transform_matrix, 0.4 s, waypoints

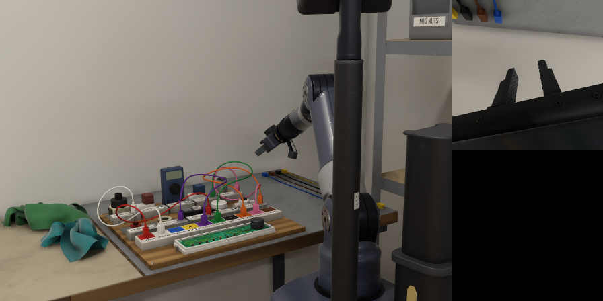R 728 -292 125, 83 -1 -56, -17 95 -27, 34. Base. Camera -724 911 547, 79 -57 -22, -59 -81 -3
matrix: -0.535 -0.170 0.828 0.728 -0.320 0.947 -0.012 -0.292 -0.782 -0.272 -0.561 0.125; gripper: 0.034
base: 0.000 0.000 0.000

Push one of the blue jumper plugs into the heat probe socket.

matrix: -0.568 0.100 0.817 0.781 0.050 0.995 -0.087 -0.358 -0.822 -0.009 -0.570 0.061
